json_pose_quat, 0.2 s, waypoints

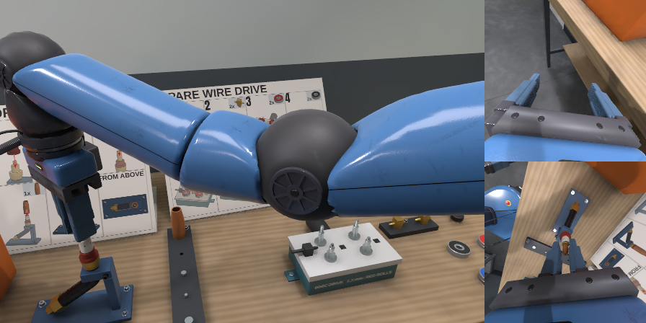R 619 162 176, 0 1 -100, 95 32 0, 18. L 411 368 -19, 63 53 -57, 64 -77 0, 94. Base. Camera 177 168 479, 74 -48 -47, -54 -84 -1
{"right": {"position": [0.619, 0.162, 0.176], "rotation": [0.001, -0.584, -0.812, -0.003], "gripper": 0.018}, "left": {"position": [0.411, 0.368, -0.019], "rotation": [0.157, -0.833, -0.302, -0.435], "gripper": 0.094}, "base": [0.000, 0.000, 0.000]}

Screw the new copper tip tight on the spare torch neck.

{"right": {"rotation": [-0.003, -0.374, -0.927, -0.005]}}
